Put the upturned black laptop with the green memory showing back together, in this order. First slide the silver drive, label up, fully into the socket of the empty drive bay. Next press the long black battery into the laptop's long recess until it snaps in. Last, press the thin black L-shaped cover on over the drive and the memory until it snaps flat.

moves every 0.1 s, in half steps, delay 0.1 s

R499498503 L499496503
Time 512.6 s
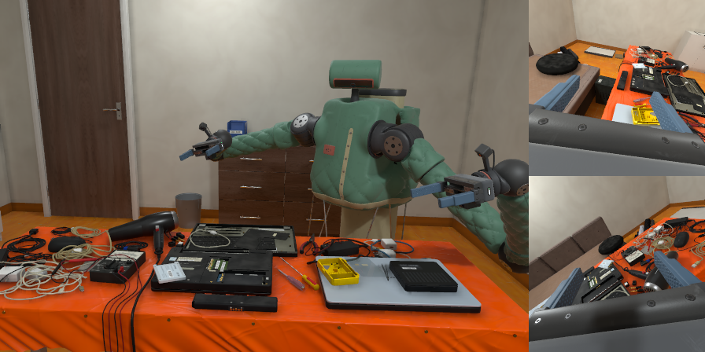C513 R438563598463515408411524539110e438587769 L594560462403521486488510599110e712628541

R499494503 L499492503
R502486504e500492496 L502484504e498486496
R502474504e500480496 L502474504e499474498
R502462504e500466496 L502462504e499462498
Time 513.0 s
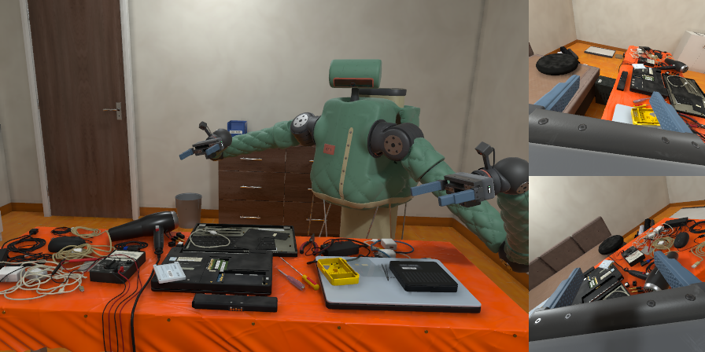C513 R438561598463515408411524539110e438586769 L594558462403521486488510599110e712627541

R499454503e497462495 L499452503e500454496
R499444503e496456493 L499442503e500446491
R499444503e496456493 L499444503e500448491
R502452504e497460495 L502450504e499454494
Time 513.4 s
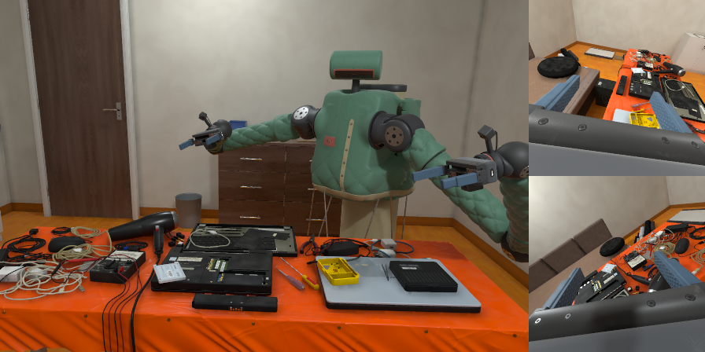C513 R438551598463515408411524539110e438577769 L594548462403521486488510599110e712618541

R502460504e500464496 L502458504e499460498
R499458503e500464496 L499458503e499458498
R499456503e500462496 L499456503e498454496
R499454503e500460496 L499452503e498452496
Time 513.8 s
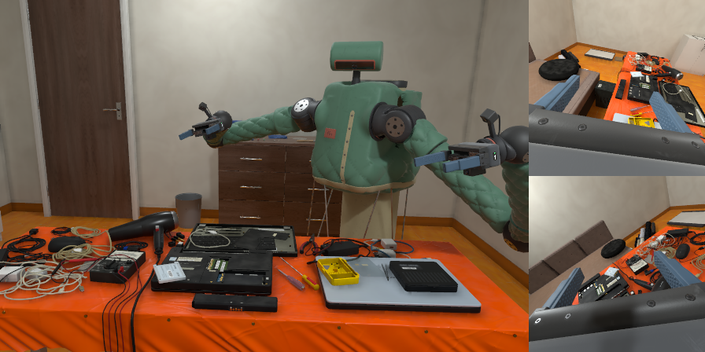C513 R438543598463515408411524539110e438568769 L594540462403521486488510599110e712609540

R502452504e497458495 L502450504e500452496
R500454504e497460495 L502452504e500454496
R499456503e498462496 L500454504e498456496
R499458503e500462496 L499456503e496456497
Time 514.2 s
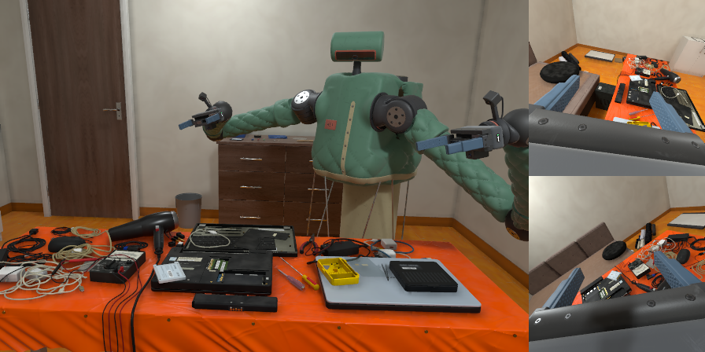C513 R438533598463515408411524539110e438559769 L594529462403521486488510599110e713600540

R501452502e499458494 L499452503e498452496
R502454504e500458496 L502452504e498452496
R500454504e500458496 L502452504e500452496
R500456504e500462496 L500454504e500454496
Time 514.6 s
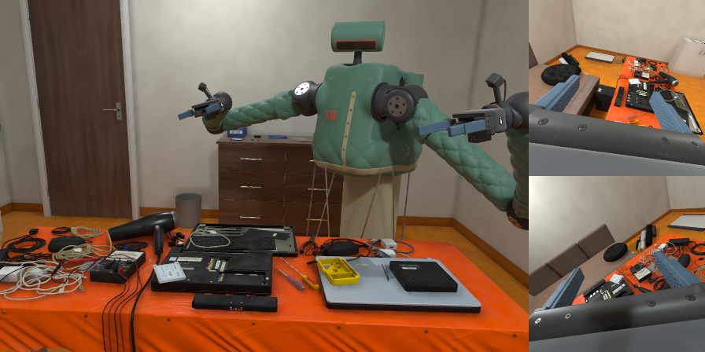C513 R438525598463515408411524539110e438549769 L594521462403521486488510599110e712591540

R499460503e500464496 L499460503e499458498
R499470503e501470497 L499468503e496464502
R500484504e501484497 L499482503e498478501
hold
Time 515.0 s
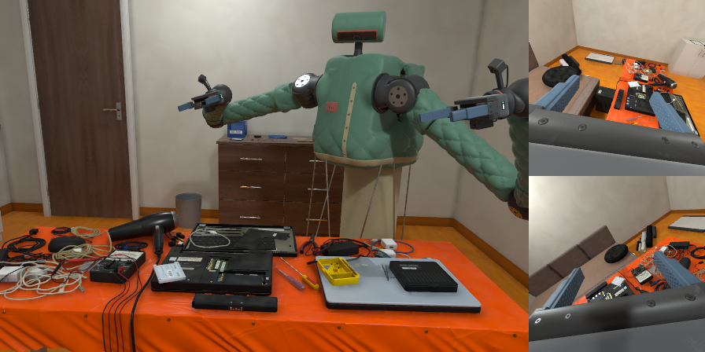C513 R438517598463515408411524539110e438541769 L594513462403521486488510599110e712582541

hold
hold
L502494504
hold
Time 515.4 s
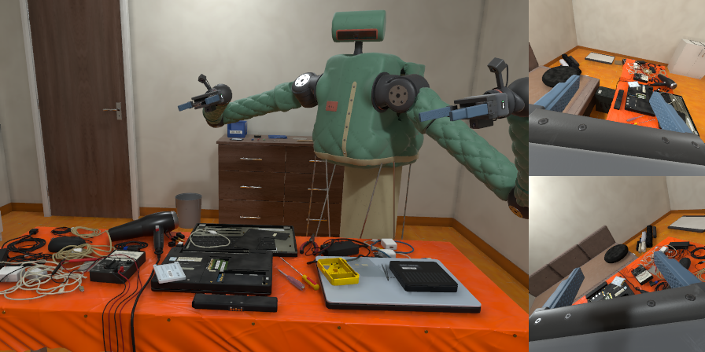C513 R438517598463515408411524539110e438540769 L594513462403521486488510599110e712582541

hold
L498498501
L495504498
L493510495502502499500e487504493
L489514492e482508492
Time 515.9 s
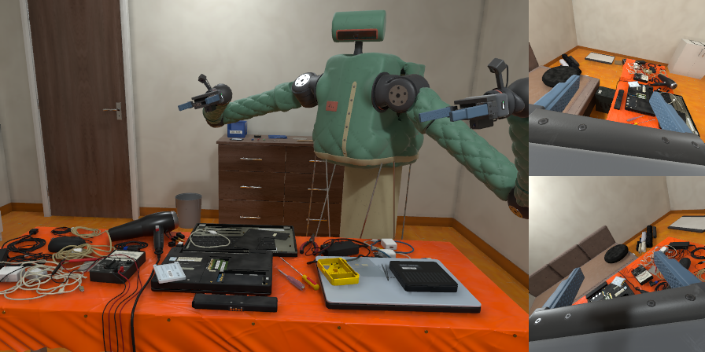C513 R438517598463515408411524539110e438540769 L594514461403521486488510599110e712582541

L484520488503502501500e479508491
L481526485503502501500e478510489
L477532483504504500500e473512487
L470540482504506498500e467514486
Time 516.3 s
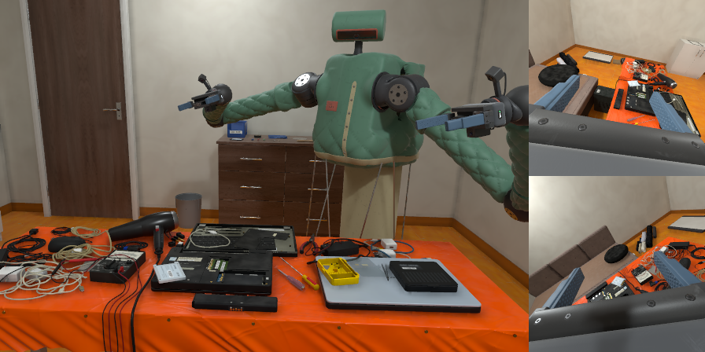C513 R438517598463515408411524539110e438540769 L591519458403521488490508599110e709584540

L464544479504506498500e462516484
L459550479505506497500e457518484
L453554480506506499500e455518484
L445558482506508499500e449518482
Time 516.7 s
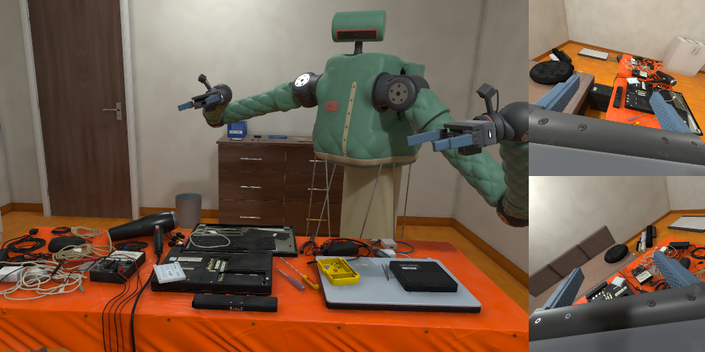C513 R438517598463515408411524539110e438540769 L583529453403523493494505600110e701588538

L439562483505510497500e444518480
L431564485505512497500e438518477
L422568490504512495500e433518477
L416570495504512495500e430516476
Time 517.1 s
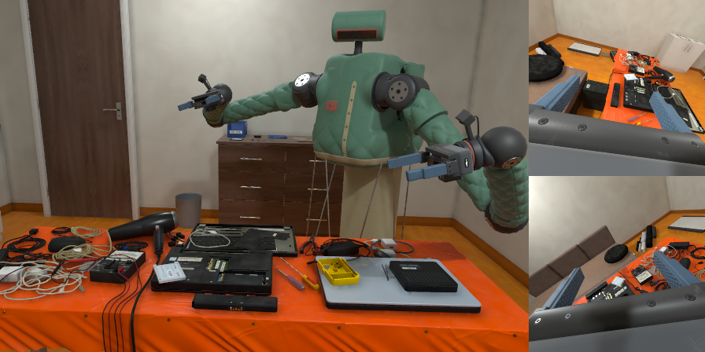C513 R438517598463515408411524539110e438540769 L570543449403524502502500600110e690592535

L407572500504514495500e425514475
L403572505504516495500e422510474
L397570510502518495500e415508473
R501496502 L390568516501518493500e412504472
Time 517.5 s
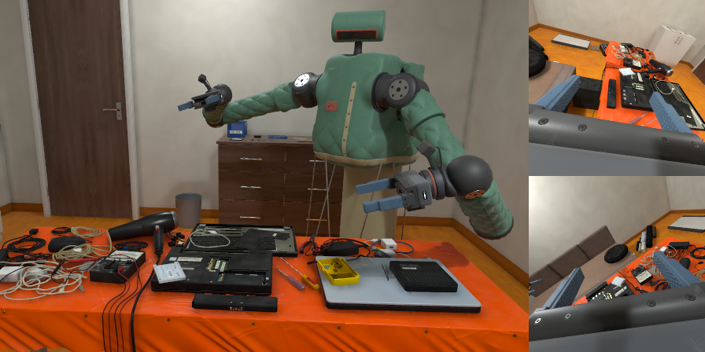C513 R438517598463515408411524539110e438540769 L551558448405527513513497599110e676595530

L385568523501520493500e410500472
L385564528499520494500e408496472
L382562534498522492500e403494473
L380558542497524490500e399490473
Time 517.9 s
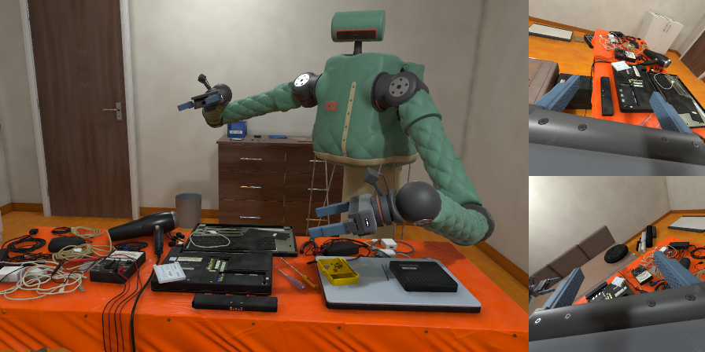C513 R438517598463515408411524539110e438540769 L527574452409531527527495596110e659596525

L382554546495524491500e399484473
L385550548493524492500e402478474
L389548551493524490500e398474475
L393544551492524489500e399468477
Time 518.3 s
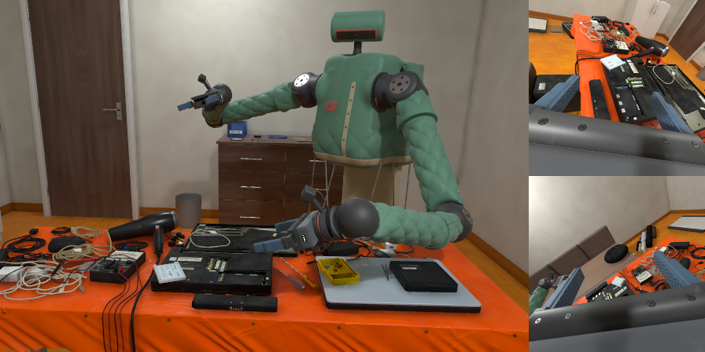C513 R437517598463515408411524539110e438540769 L501586461417538542543496590110e640593520

L399540552490524490500e397464478
L407534550488524491500e401462481
L413530549487524489500e402458483
L420526545487524489500e405452483
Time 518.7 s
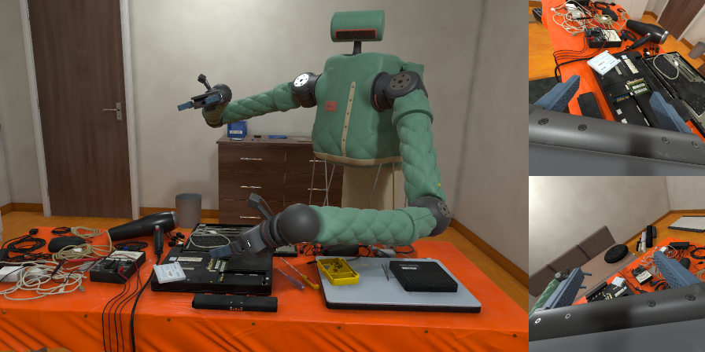C513 R437517598463515408411524539110e438540769 L479596471429546553559498581110e621586515

L429524541487522489500e407450487
L438520536485522490500e410448489
L445516532485520490500e414448492
L452512524484518488500e417446493
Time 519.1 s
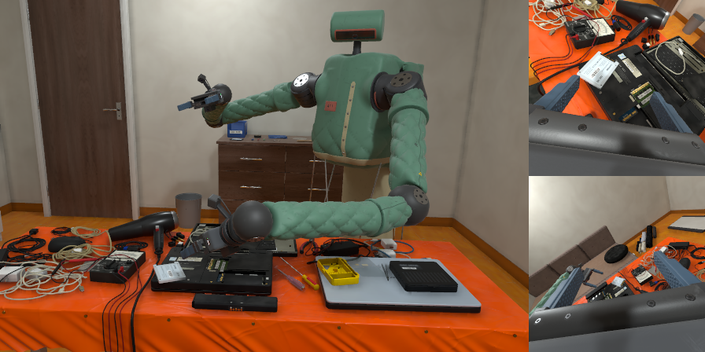C513 R437517599463515408411524539110e438540770 L463602480443557559572500570110e604577512

L456508519483518489500e418446496
L464504513484518491500e422446499
L469500510485516490500e424446502
L475498504485514490500e429448504
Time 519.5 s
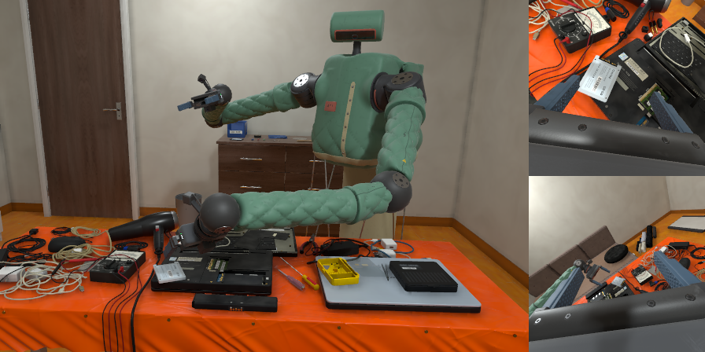C513 R437517599463515408411524539110e438540769 L453604485456568559581501559110e590566510

L479496500485514492500e434448504
L482492496485512492500e436452507
L485490494486510491500e439454510
L489490492489510492500e441458513
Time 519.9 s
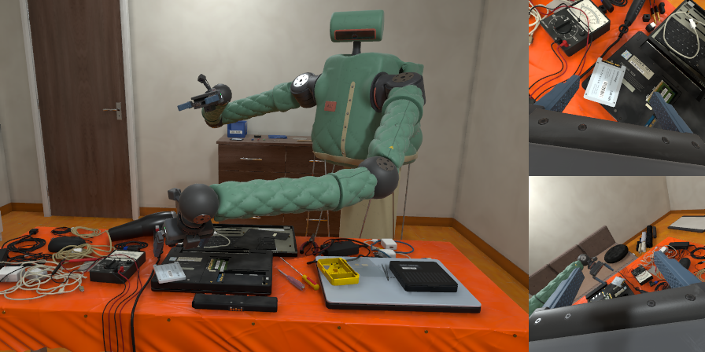C513 R437517599463515408411524539110e438540769 L448605485466575556586501551110e581556509

L491488491490508494500e446462513
L493486492490506494500e450466513
L497488490491506496500e455468513
L498488492492506498500e459472513
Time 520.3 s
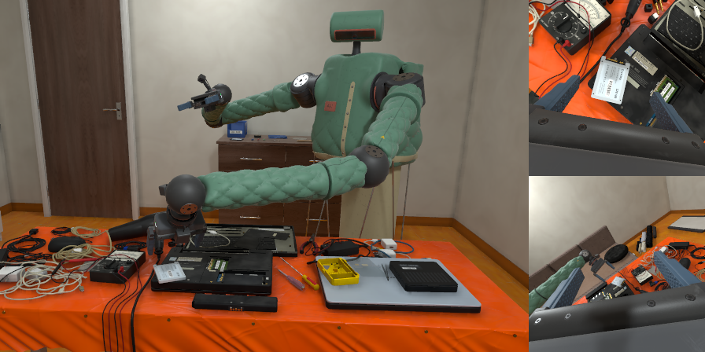C513 R437517599463515408411524539110e438540769 L445603483474582551589500545110e574549509

L499490494494504497500
L500490496
L501494497497502499500
hold
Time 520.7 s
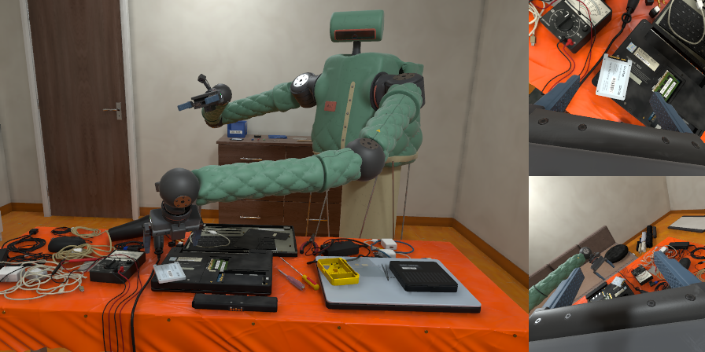C513 R437517599463515408411524539110e438540769 L444601481478585548591500542110e571545509

hold
hold
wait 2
L505494502
L508492502
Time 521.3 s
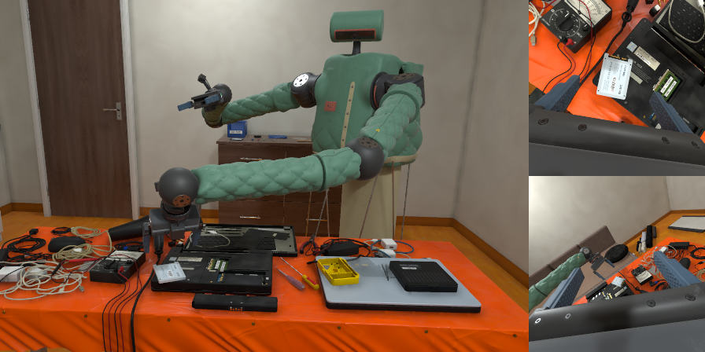C513 R437517599463515408411524539110e438540769 L443601481478585547591500542110e571545509

hold
hold
hold
L498508505500500500476
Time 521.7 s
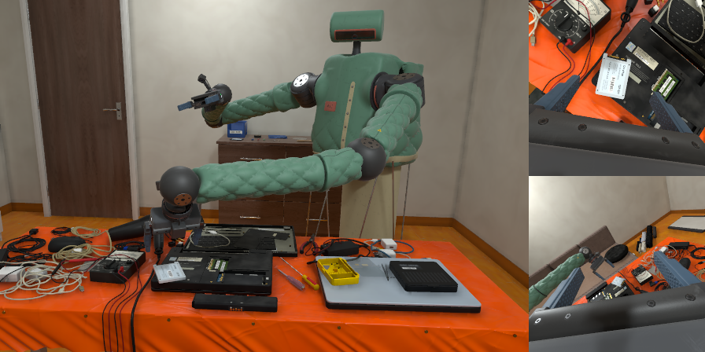C513 R437517599463515408411524539110e438540769 L444601481478585547591500542110e572545508

L496520509498500501500
L495538512
L494552510499500503500
L498562508499500503500
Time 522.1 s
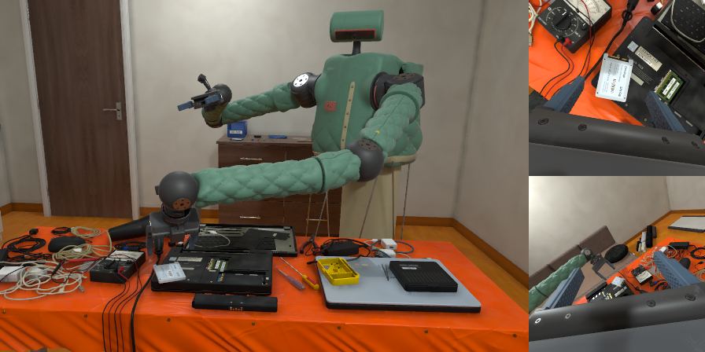C513 R437517599463515408411524539110e438540769 L443605483478586547591501542086e571546510

L502562504
L503554501
L503540501
L503522501
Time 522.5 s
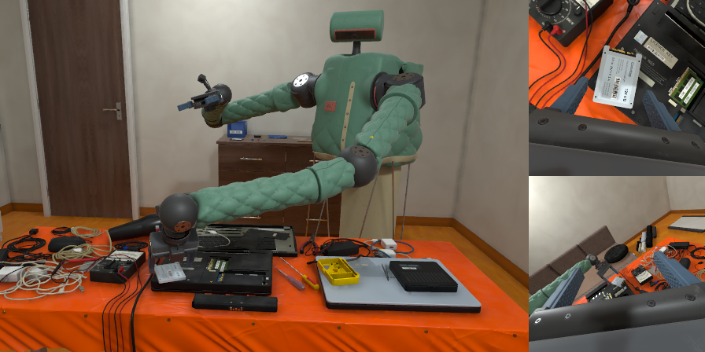C513 R437517599463515408411524539110e438540769 L442618483477585547591502542086e568551514

L504506503
hold
hold
hold
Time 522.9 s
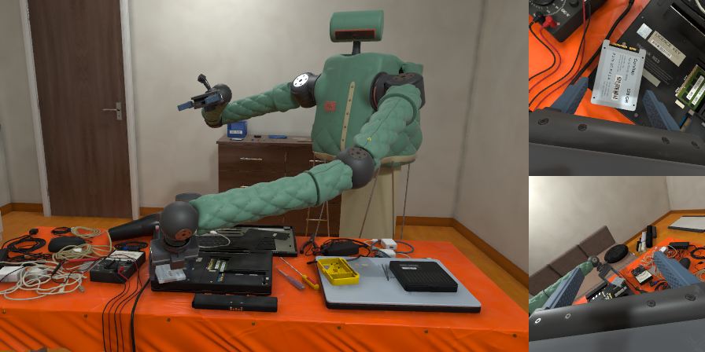C513 R437517599463515408411524539110e438540769 L442622484477585547591502542086e567552515

L503496501500500500472
hold
hold
hold
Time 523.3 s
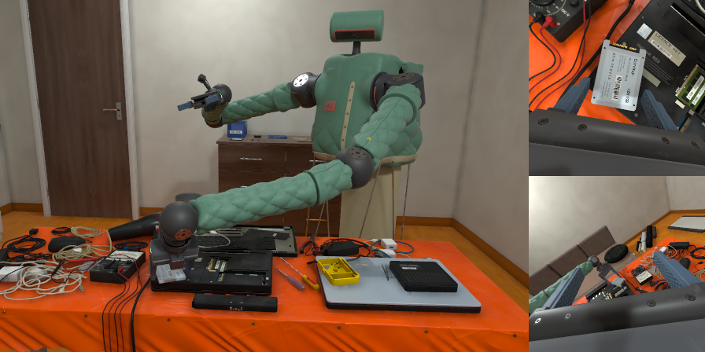C513 R437517599463515408411524539110e438540769 L442622484477586547591501542071e567552515

hold
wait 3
R505504493502500499460 L503488501
R506514481504500500460 L504480500
R507530462509500500460 L510474501500496500500
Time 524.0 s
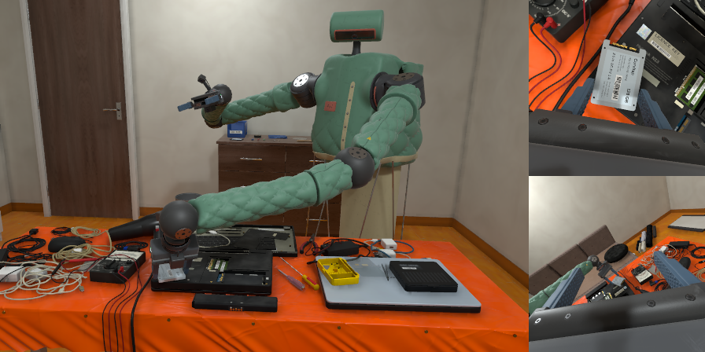C513 R438518598463516408411524539110e438540769 L442621484477586546591502542069e567552515

R509548445514500497460 L519472501500490500500
R512564425519498497460 L536474499497480499500
R512576412523498497460 L553478501497472499500
R514586404525498496469 L574488503498458496500
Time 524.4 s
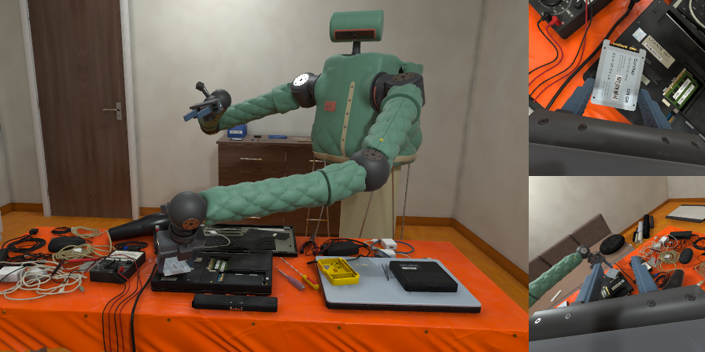C513 R439529585465526410411521541033e435547755 L447616484473587542586502551069e576553510

R515588401525498496500 L591494505500448496500
R515590401526498497500 L604496507499440494500
R513586402526500497500e495540373 L608494506499438494500
R510588401527500495500e501538372 L610496506499436494500
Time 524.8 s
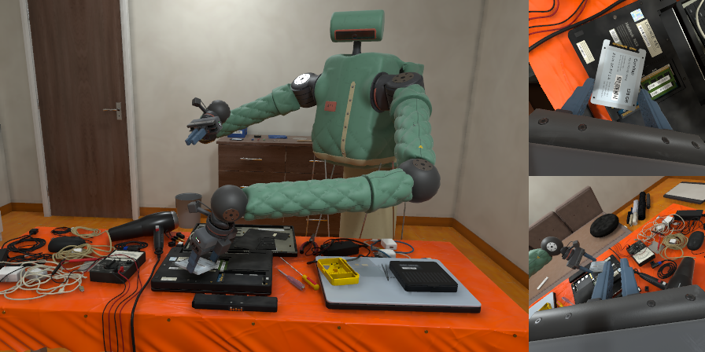C513 R441548564467543416411516544013e431556732 L465615485463588528561500579069e605557500

R512590400527500495500 L608498506499436494500
R512592400527498495500 L599498506501440493500
R511588403525498496500 L585502506501450493500
R509588404525500496500 L566504505502462495500
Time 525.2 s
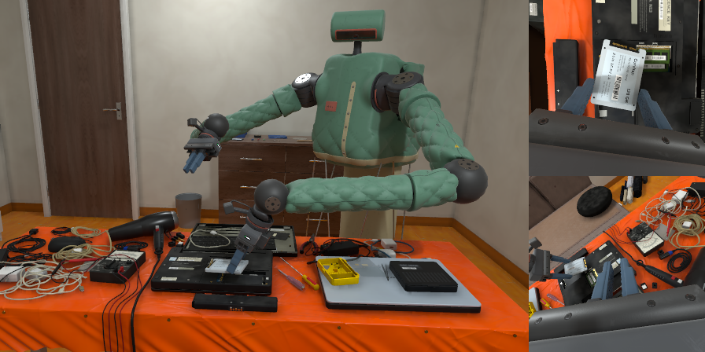C513 R443568543469560426411510545013e432562706 L486615486458590510521499598069e633555495

R509590402527500495500 L549506506501472497500
R509588404527498495500 L527504504501484497500
R508586405524498494500e537512375 L511504503501492497500
R508590409522500495500
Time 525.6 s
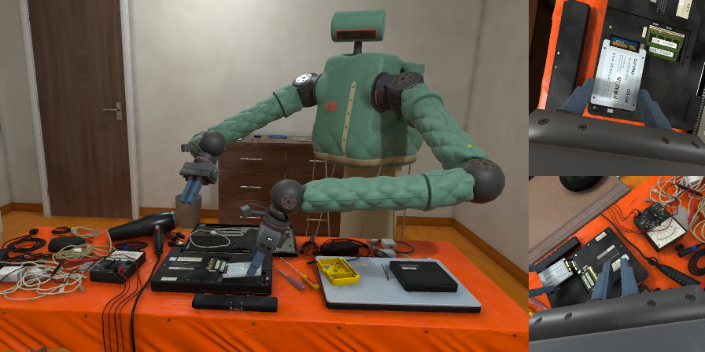C513 R445587521472574438411505546013e436563681 L495617486459591503503498600069e644555495

R508590418520500496500
R508586430519500497500 L502494504
R505576450514500497500
R503554471508500498500
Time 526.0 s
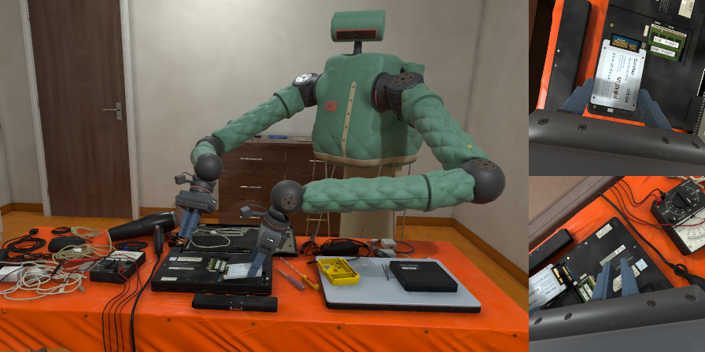C513 R447607504475583450411501546013e445565659 L496618486460591503502498600069e644555495

R501532488
R499514498500500500500
hold
L499496503
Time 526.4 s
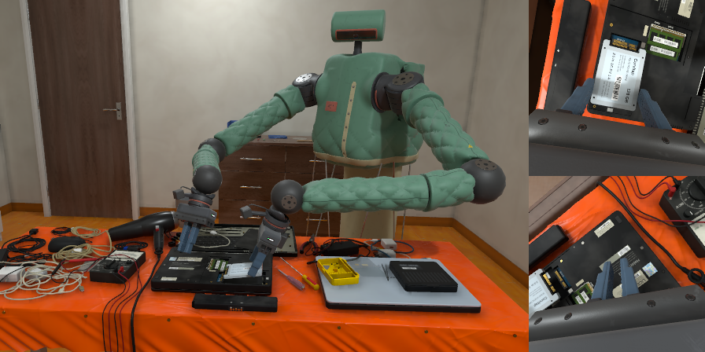C513 R447614501476585452411500546013e449567654 L496617486460591503502498600069e644555495

hold
R501496502
hold
R501494502
R500492504 L497496504
hold
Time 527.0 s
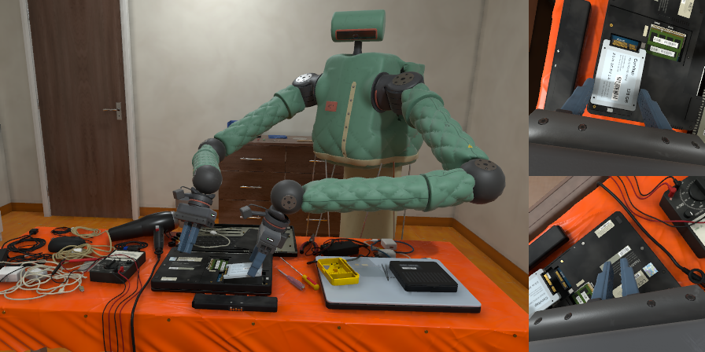C513 R447614500476584452411500546013e449567653 L495617486460591503502498600069e644555495

hold
L500496504
hold
hold
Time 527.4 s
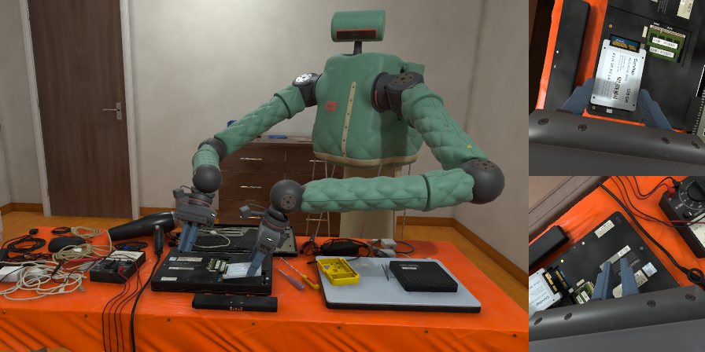C513 R447613501476584452411500546013e448567654 L495617486460591503502498600069e643555495

R500500504 L501500502
R500506504 L501504502
R501514502 L499510503
R501518502 L499512503
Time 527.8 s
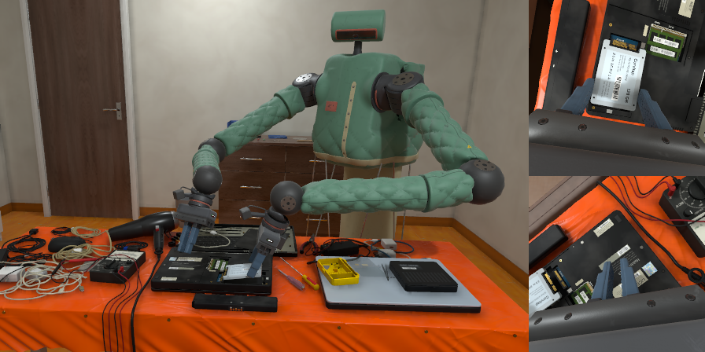C513 R447615501476584452411500546013e449567654 L495618486460591503502498600069e643555496

R501520502 L501514502
R501520502 L501512502
R501520502 L499508503
R502518504 L499504503
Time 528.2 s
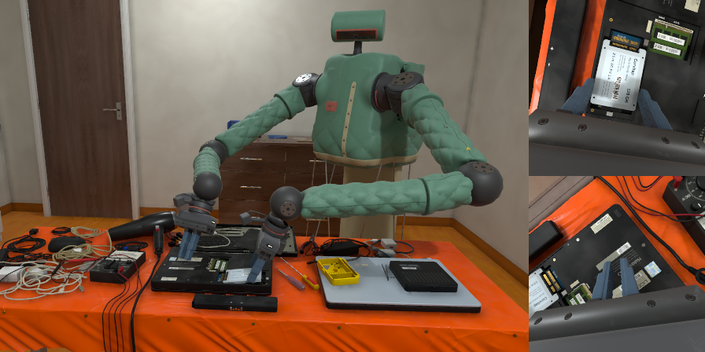C513 R447620501476584452411500546013e450569654 L495622486460591503502498600069e643557496

R502512504
R501506502
hold
hold
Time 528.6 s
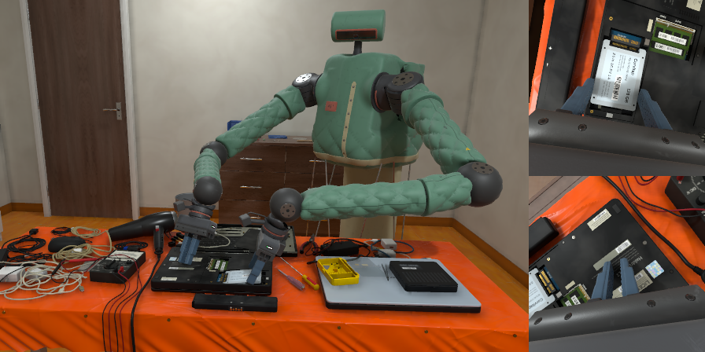C513 R447622501476584452411500546013e451570654 L495623486460591503502498600069e643557496

hold
L501496502498500501510
L501496502498500501508
L501496502500500500500
hold
L499496503
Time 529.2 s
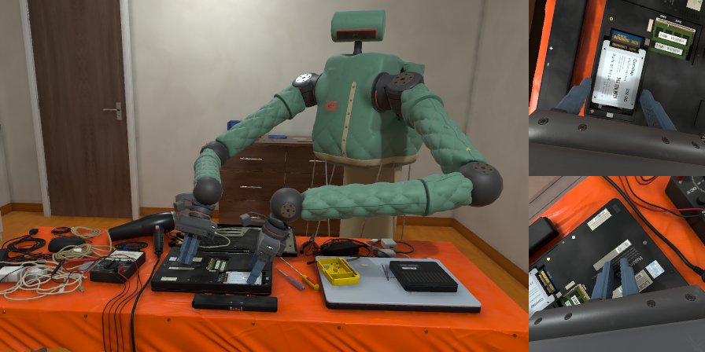C513 R447622501476584452411500546013e451570654 L495623486459591503502498600077e643557496

R499500503
R501502502 L502496504500500500465
R500506500 L506496503499500503500
R499510498 L513496502498500508500
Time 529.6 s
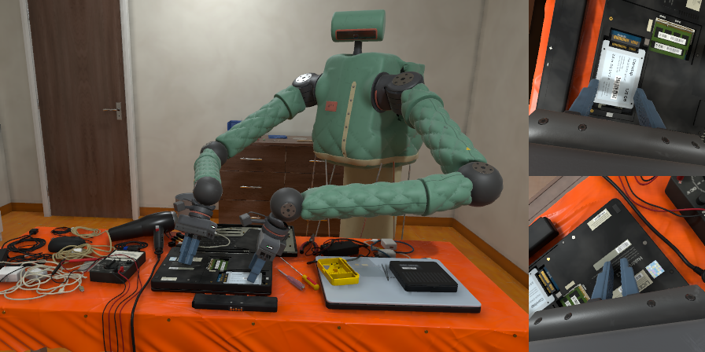C513 R447623501476584452411500546013e451570654 L495622486459591503502498600045e643557496

R499514498 L523496501498500517500
L530496500497500520500
L525496500498500517500
L514502501499502512500
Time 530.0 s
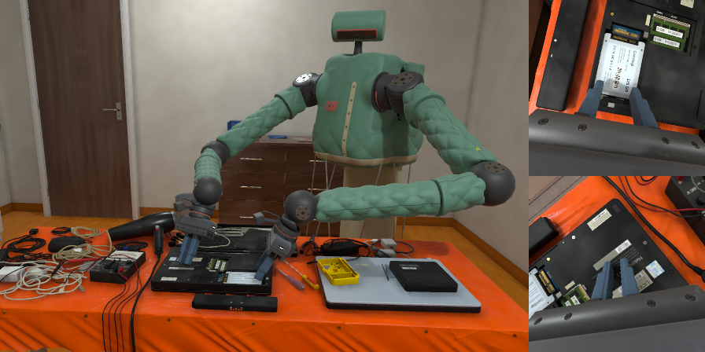C513 R447623501475584452411500546013e451570653 L500622487449586501503500600042e652557497

R497514499 L505510502
L501518502
L498516501
L496510502
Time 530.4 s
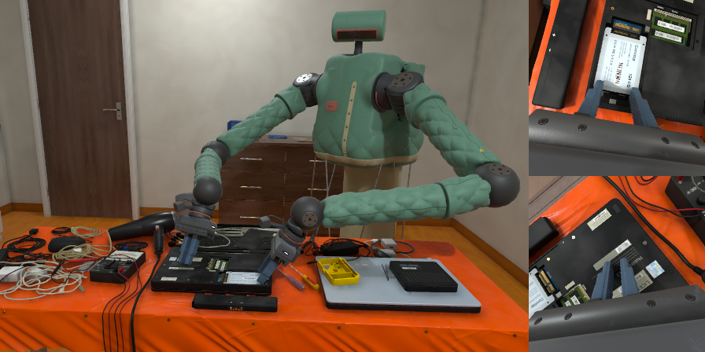C513 R447623501476584452411500546013e451570653 L501624486446584502503500600042e655558498

R499514498 L492510502
R501514497 L486510503
R505514497 L481510503
R508514498 L480510504
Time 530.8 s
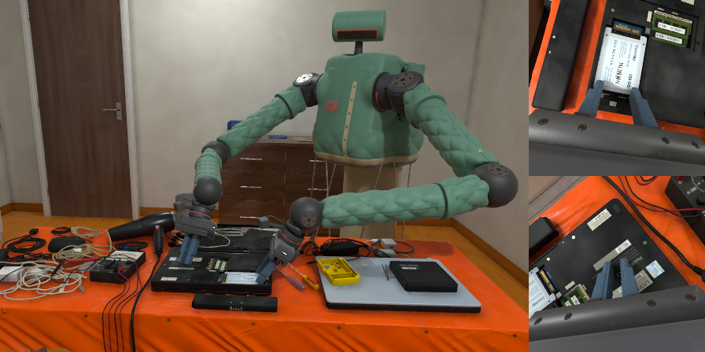C513 R447623501475584452411500546013e451570653 L501625486446584502503500600042e654559498

R510514497 L479510502
L477510503501498502500
R508516498
R503514501 L482508505
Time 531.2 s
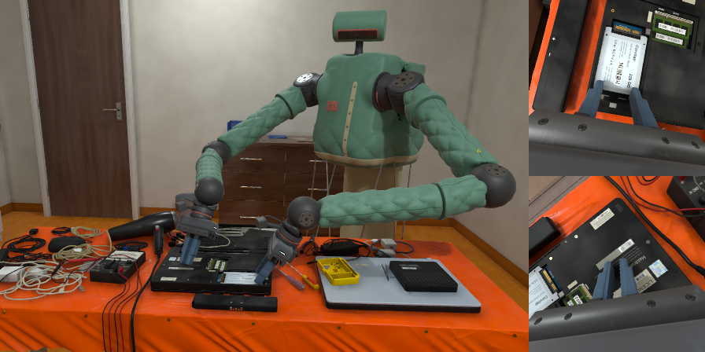C513 R448622500475584452411500546011e452571652 L500625486447585502504500600042e652559498

R496510502 L494506506
R492508502 L503502505
R494506501 L505502504
hold
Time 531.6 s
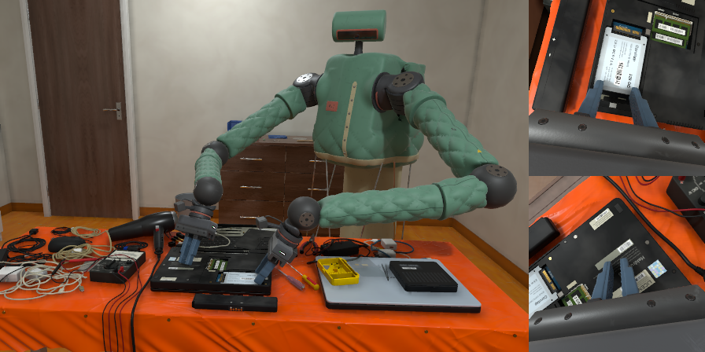C513 R448623500476584452411500546013e451570653 L500625486447585502504500600042e653559498

R496506502
L501502506
R496504502 L501498506
R497494504 L500488504
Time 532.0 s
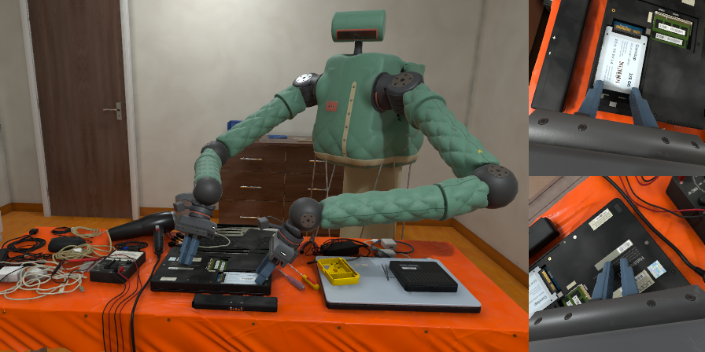C513 R447623500476584452411500546013e451570653 L500625486446584502503500600042e654559498

R497478506500500500540 L498472501
R490450515500500500540 L494448494
R480424527500500500540 L488434482499500498521
R464410542500500500540 L479434461
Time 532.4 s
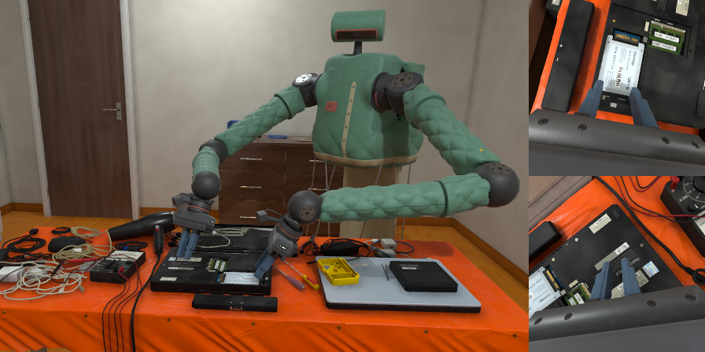C513 R446616502476585453411500546027e449568654 L499618485446584502503500600042e654557498

R450408559500500500540 L467446443499502498500
R435412574500500500540e461470553 L458468430499502498500
R426422581502500499540 L456490426500500496500
R421440586502500499526 L463506436
